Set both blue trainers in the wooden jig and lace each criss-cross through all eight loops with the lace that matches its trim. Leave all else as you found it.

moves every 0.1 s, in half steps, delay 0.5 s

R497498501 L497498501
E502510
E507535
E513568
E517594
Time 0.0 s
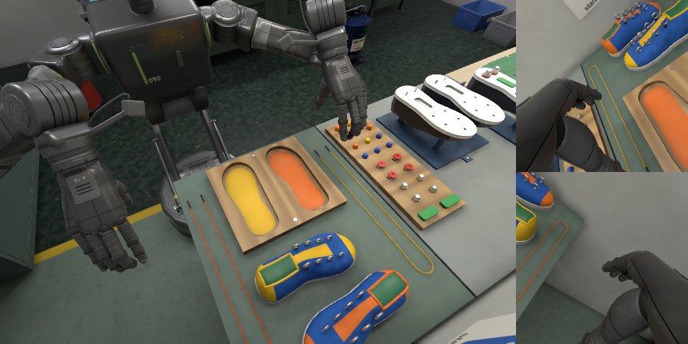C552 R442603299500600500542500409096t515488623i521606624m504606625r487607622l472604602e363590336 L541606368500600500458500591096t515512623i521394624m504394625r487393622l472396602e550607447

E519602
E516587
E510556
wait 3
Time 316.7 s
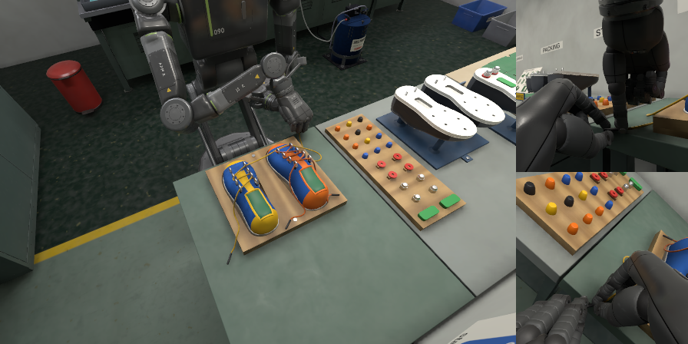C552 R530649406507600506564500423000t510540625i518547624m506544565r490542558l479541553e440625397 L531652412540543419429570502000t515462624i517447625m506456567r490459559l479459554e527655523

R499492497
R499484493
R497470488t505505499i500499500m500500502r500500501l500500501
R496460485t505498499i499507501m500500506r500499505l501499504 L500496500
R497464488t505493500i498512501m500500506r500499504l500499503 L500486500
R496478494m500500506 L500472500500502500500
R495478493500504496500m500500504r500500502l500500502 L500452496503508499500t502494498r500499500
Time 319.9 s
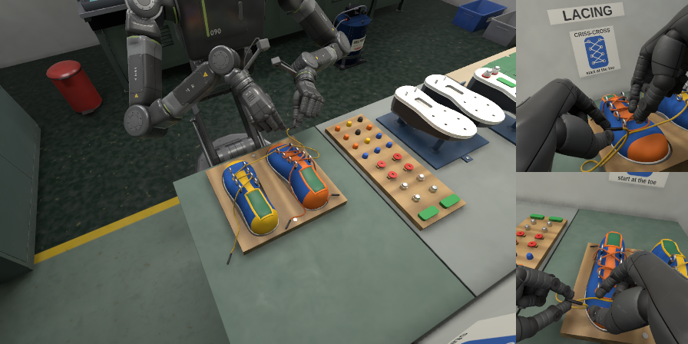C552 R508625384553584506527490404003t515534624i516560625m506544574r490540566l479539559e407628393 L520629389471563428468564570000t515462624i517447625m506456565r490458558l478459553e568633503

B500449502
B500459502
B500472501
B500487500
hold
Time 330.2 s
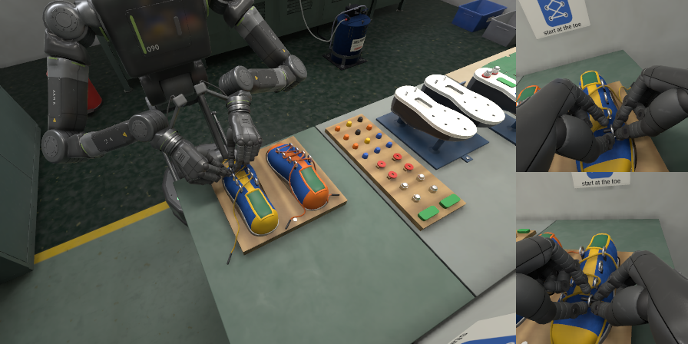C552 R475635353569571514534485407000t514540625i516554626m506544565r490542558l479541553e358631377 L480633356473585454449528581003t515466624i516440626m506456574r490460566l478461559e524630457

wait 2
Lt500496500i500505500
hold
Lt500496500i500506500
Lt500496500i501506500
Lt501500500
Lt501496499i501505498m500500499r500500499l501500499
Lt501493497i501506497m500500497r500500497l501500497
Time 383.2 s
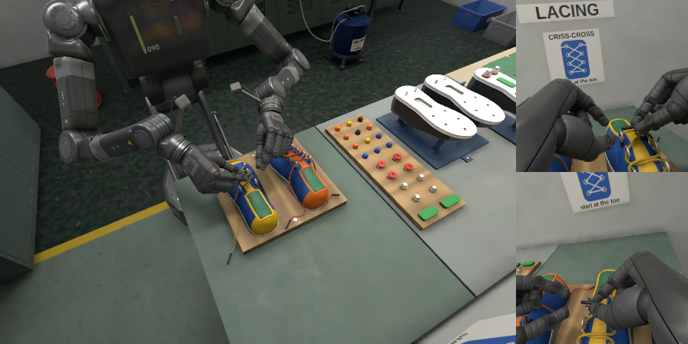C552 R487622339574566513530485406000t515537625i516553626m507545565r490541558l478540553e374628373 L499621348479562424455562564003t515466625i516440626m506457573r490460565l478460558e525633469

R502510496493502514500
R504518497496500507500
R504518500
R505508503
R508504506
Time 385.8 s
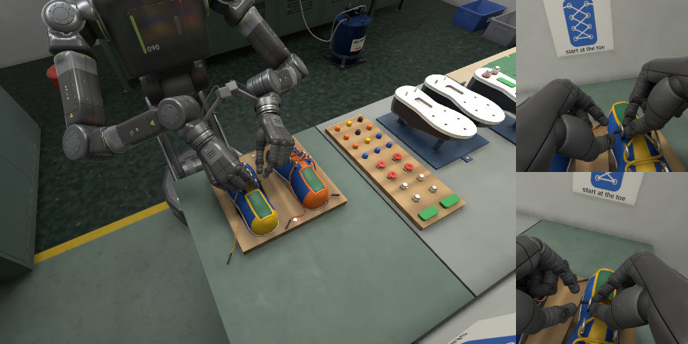C552 R492625338552586500534480408000t515537625i516553626m507545565r490541558l478540553e385620368 L499624344468576443444533576003t515466625i516440626m506457574r490460566l479461560e527628458

L494502495
hold
hold
hold
Lt500494500i501507500
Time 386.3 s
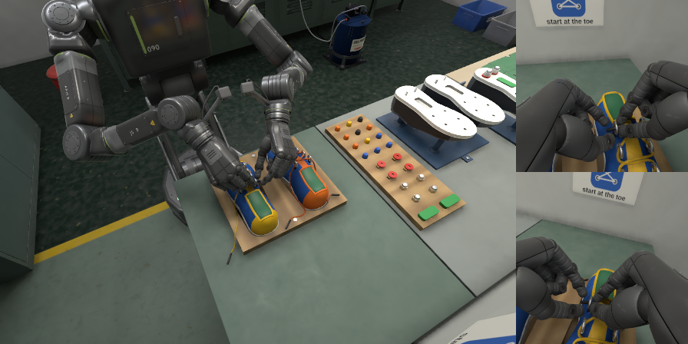C552 R492625338552586500534480408000t515537625i516553626m507545565r490541558l478540553e385620368 L498627342452575455446515583003t515466625i516440626m506457574r490460566l479461560e527625455

hold
Lt500494500i501508499
Lt500494499
Lt501493498i501507498m500500499r500499499l500500499
Lm500500497r500500497l500500497
Lt501495498
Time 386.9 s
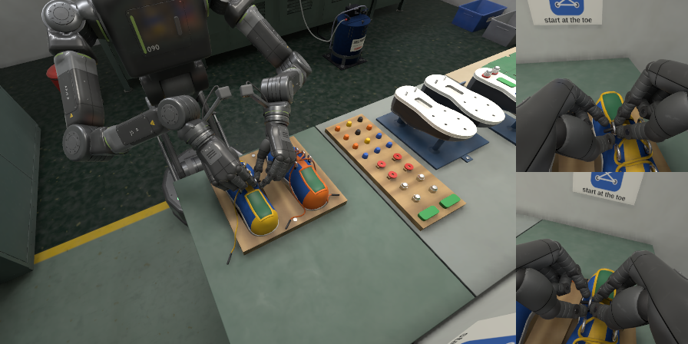C552 R492625338552586500534480408000t515537625i516553626m507545565r490541558l478540553e385620368 L498628341452575455446515583000t515464625i516443627m506457574r490460566l479461560e527625454

L497498501m500500497r500500497l500500497
hold
Lm500500497r500499498l500499498
hold
hold
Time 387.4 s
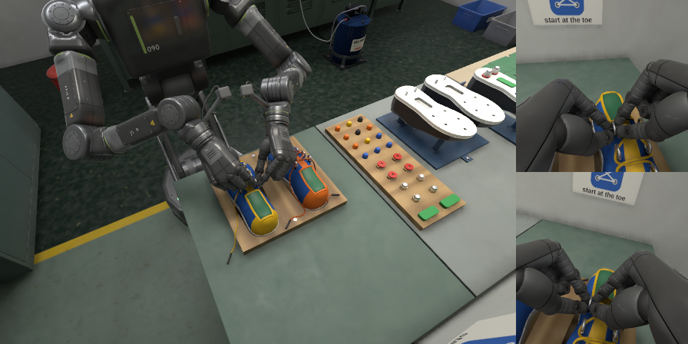C552 R492625338552586500534480408000t515537625i516553626m507545565r490541558l478540553e385620368 L498628341452575455446515583000t514462625i517446626m506457572r490460564l479461558e527625454

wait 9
R499498502501500498500m500500501
Rt500503499i500498499m500499504r500500502l500500502
R497496501t500498499i499505499m500499507r500500504l500499504 L496498500
R496492500t500496500i499507500m499499507r500499503l500499503
R487482500t501496500i499507500r500500502 L497498501501500498500
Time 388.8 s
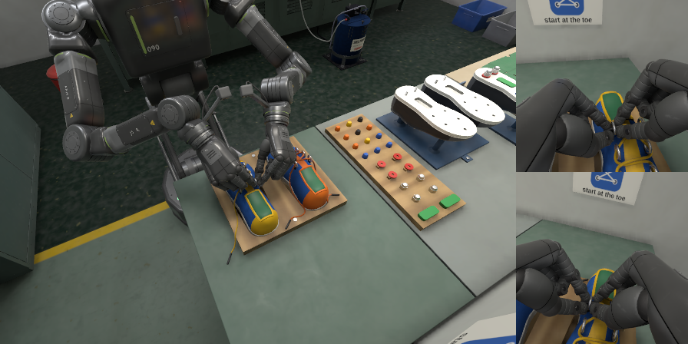C552 R492625338552586500534480408000t515537625i516553626m507545565r490541558l478540553e385620368 L498628341452575455446515583000t514462625i517446626m506457568r491459561l479460555e527625454

R480472499m500500502r500500502l500500502 L498496504501500494500
R478470500i500502500 L500496504501496480500
R481476502499500502500r500500502 L504496509498492468500
R481478506r500500502l501500501 L510494512499492462500
R477476511 L517494515500494464500
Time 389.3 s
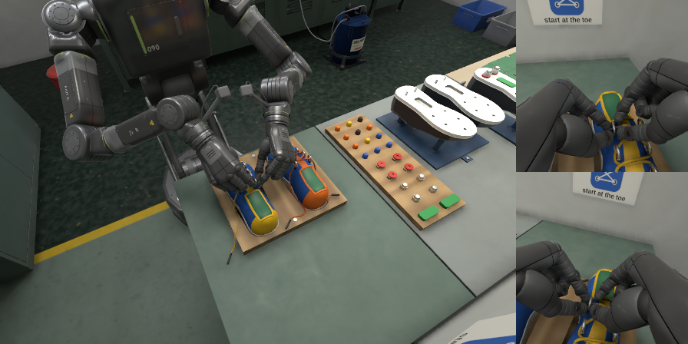C552 R491624338552585500534480408002t515534625i516559626m506543573r490541562l478539557e385620368 L498628341452575455446515583000t514462625i517446626m506457568r491459561l479460555e527625454

R467468517r500499501 L525488513505498471500
R462464521r500499501e474488489 L529486510511504479500
R469470518 L535480506516510477500
R481482511500500500500 L535478506520514474500
R491492504 L532476503522516475500
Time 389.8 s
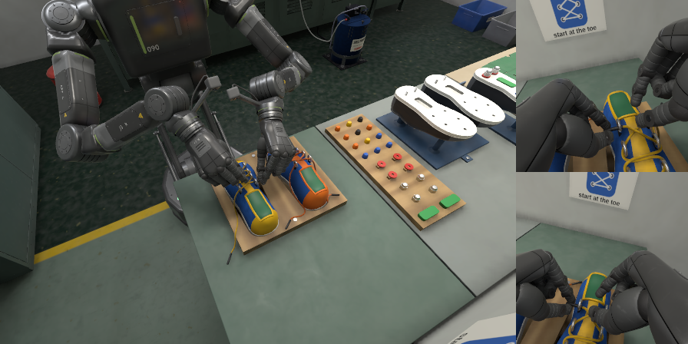C552 R486618339552586500534480408004t515533624i516561626m506543574r490541565l479539559e382618366 L501627343475585453447529580000t514462625i517446626m506457568r491459561l479460555e527624454

L533476501522516475500
L537476498518516478500
L539474497513516482500
L544476493508514488500
L546476489502514492500
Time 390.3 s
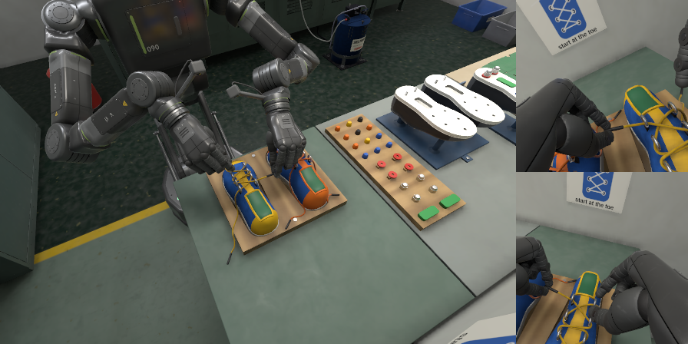C552 R480612342552586500534480408004t515533624i516561626m506543574r490540566l479539559e377616365 L509624345490594467461527588000t515462625i517446626m506457568r491459561l479460555e533615451

L548476489500514496500e514472503
L547476490500514496500
L546476489500514496500
L544478489500514496500
L544478489499514497500
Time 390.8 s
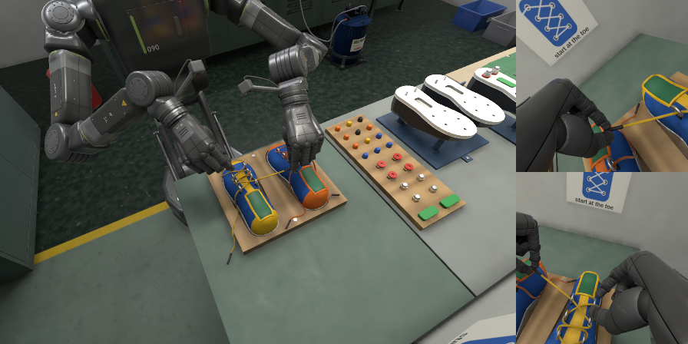C552 R480612342552586500534480408004t515533624i516561626m506543574r490540566l479539559e377616365 L520618344500597477476522595000t515462625i517446626m506457568r491459561l479460555e536606448

L544478489499514497500
L544478489500514496500
L544476489500514496500
L541478489500514496500
L539478490500512496500
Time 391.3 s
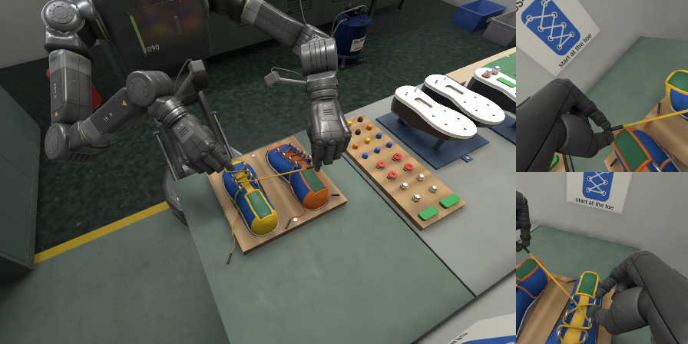C552 R480612342552586500534480408004t515533624i516561626m506543574r490540566l479539559e377616365 L532613340501597478489522597000t515462625i517446626m506457568r491459561l479460555e539599447

L529484492499510497500
L516488495499506497500
L507494499
hold
hold
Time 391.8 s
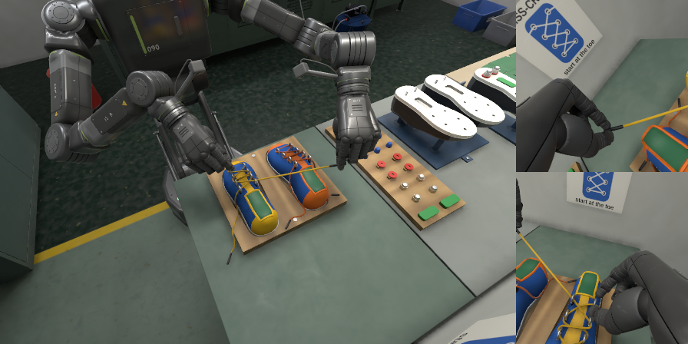C552 R480612342552586500534480408004t515533624i516561626m506543574r490540566l479539559e377616365 L544608337501598478502522598000t515462625i517446626m506457568r491459561l479460555e539594444

hold
R495486502t500498500i500502500 L489498499502498501500
R486476502499498502500t499492500i499508500 L477498493504494502500
R458472499497494505500t500487500i499513500 L452496480507488504500
R426474496495492509500t500484500i499516500 L429496471511480505500
R398474498494488512500i500511500 L411498464513476505500
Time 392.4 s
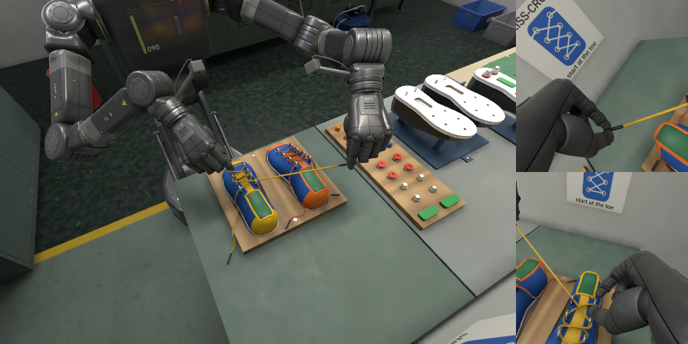C552 R480612342552586500534480408004t515533624i516561626m506543574r490540566l479539559e377616365 L546607336502597478505522597000t515462625i517446626m506457568r491459561l479460555e538593443

R385472498495484515500 L406506464515474505500
R382470499494484517500 L408528465515474505500
R382470499494484517500e396458501 L416556467513476505500e451506451
R384472500494484517500 L433578473511480505500
R386470499494484517500 L455588482507486504500
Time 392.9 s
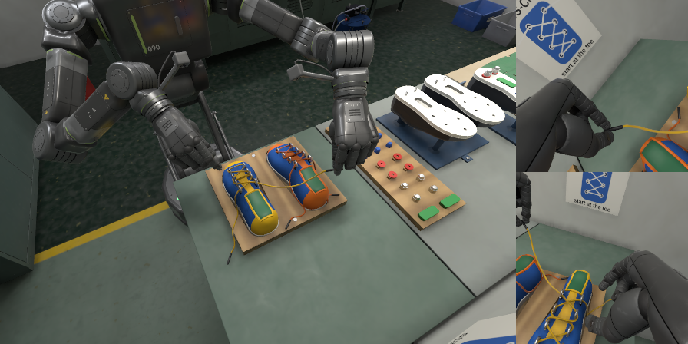C552 R467607342547588500540479411029t515516625i515578626m506543574r490540566l479539559e367613362 L534608331500599485492515598000t514462625i517446626m506457568r491459561l479460555e534591435

R397474500494486517500 L477596493
R414476501494488512500 L492594498t502494498m500499500
R445484502496492507500 L501586503
R474492503500496504500 L501568503t501496499i500504499
R493498501501498503500 L503544504t500499500i500501500m500501500
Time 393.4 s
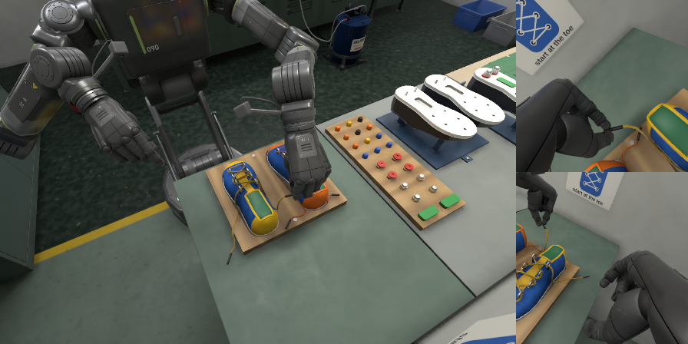C552 R436600341533594500555481418032t515514625i515579626m506543574r490540566l479539559e341603364 L515622324498600496473504596000t514462625i517446626m506457568r491459561l479460555e523595425

L501520503t499504500i499495500m500501502r500500502l500500502
Lt500508500i499491500m500500504
L501498503t500505500m500500504
L501496503i499491498m500500503r499500502l500500502
L502490501i499494499m500500502
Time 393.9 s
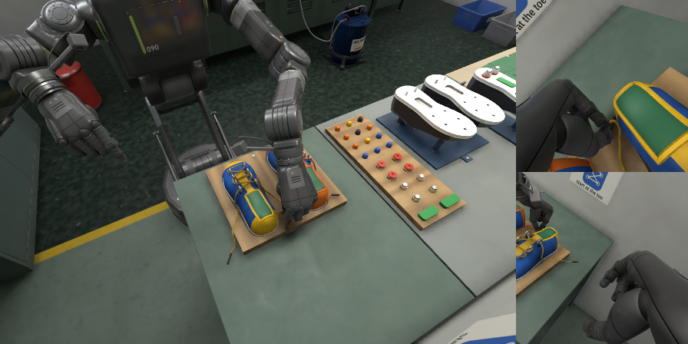C552 R423597341527596500561483423032t515514625i515579626m506543574r490540566l479539559e330598368 L514642323498600496472503596000t515461624i516448626m506456568r491459561l479460555e520604427

L501464503r500500502
L501432503i500500501r500500502l500501501e511466492
L501404503i500502501e513452488
L501394503e507446486
L499408502l501500501
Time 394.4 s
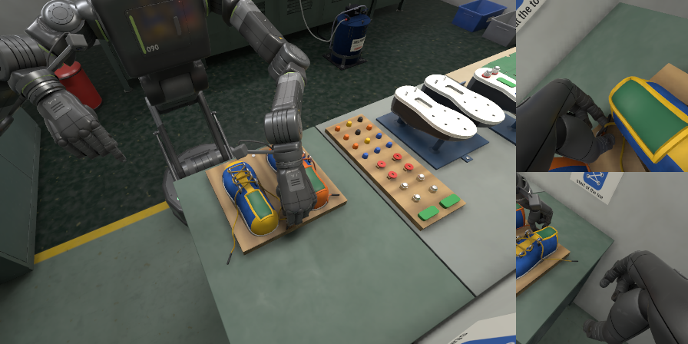C552 R423598341527596500561483423032t515514625i515579626m506543574r490540566l479539559e329598368 L514642323498600496472503596004t515467624i516439625m506457573r490459564l478460558e520604427

L500432504t500503500i500498500
R501498503 L501458512t500509500i500492500
L502464523499500502500t500514500i500486500
L501470556496500504500t500516500i499484500
L501470588493502505500
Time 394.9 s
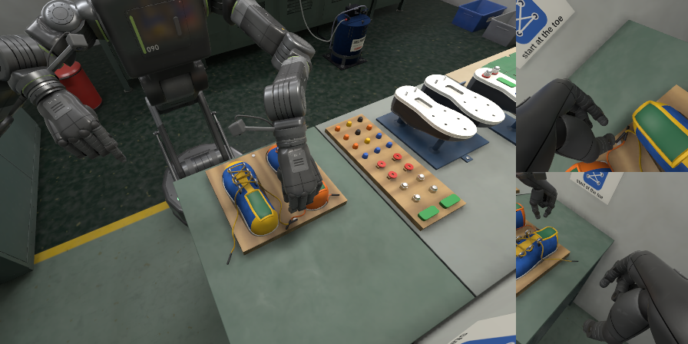C552 R423597341527596500561482423032t515514625i515579626m506543574r490540566l479539559e329598368 L514621323498600495472504596004t515467624i515439626m506457574r490459566l478461559e522594424

L502468611490502506500
L502464620491504509500
L501464622491504509500e560512598
L499466621491504509500
L499466623491502509500
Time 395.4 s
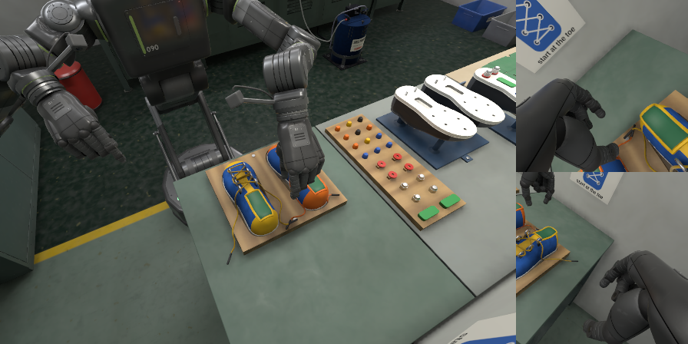C552 R423597340527596500561483423032t515514625i515579626m506543574r490540566l479539559e330598368 L513613333496600493473506596030t515484624i515422626m506457574r490459566l479461560e529594431

L499466623491504509500
L500466619492504507500
L500470607494504508500
L499478578
L498486544498502504500
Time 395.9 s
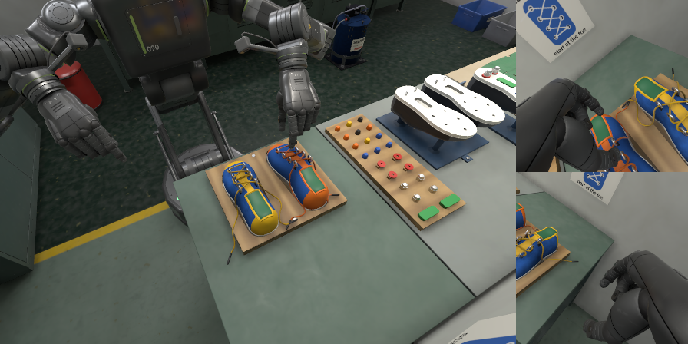C552 R423597341527596500561483423032t515514625i515579626m506543574r490540566l479539559e329598368 L513604362489598484474513596032t515486624i515421626m506457574r490459566l479461560e543598456

L499492520
hold
hold
hold
hold
